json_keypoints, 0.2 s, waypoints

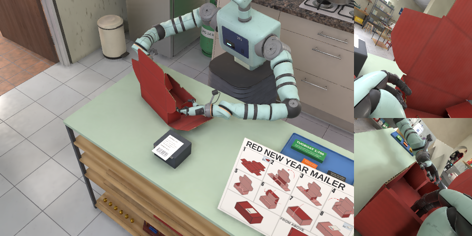R 574 -103 54, 2 21 -98, 10 97 21, 58, tips 13 5 104, 18 75 105, 3 76 105. L 594 116 82, 3 -98 -22, -100 -3 3, 41, tips 14 -3 97, 12 -75 98, 5 -37 63. Base. Camera 1315 942 1102, -45 -54 -71, -77 63 1
{"right": {"points": [572.2, -128.3, 171.5, 570.3, -140.7, 45.9, 577.8, -64.5, 62.7], "thumb": [12.6, 4.6, 104.4], "index": [17.7, 75.0, 104.9], "middle": [3.0, 76.2, 105.0]}, "left": {"points": [591.1, 233.2, 108.6, 563.9, 115.1, 83.2, 624.6, 117.1, 81.6], "thumb": [13.9, -2.5, 96.6], "index": [12.5, -75.2, 98.2], "middle": [5.4, -36.6, 62.6]}, "base": [0.0, 0.0, 0.000]}

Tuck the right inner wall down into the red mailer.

{"right": {"points": [576.2, -119.9, 165.3, 573.5, -145.4, 42.3, 579.5, -71.6, 49.3], "thumb": [12.6, 9.5, 104.4], "index": [17.6, 75.5, 105.9], "middle": [2.9, 75.8, 105.1]}, "left": {"points": [589.8, 231.8, 97.9, 559.3, 114.0, 71.6, 625.9, 115.8, 70.5], "thumb": [-10.0, 3.5, 91.5], "index": [9.7, -78.8, 97.8], "middle": [5.4, -36.6, 62.7]}}
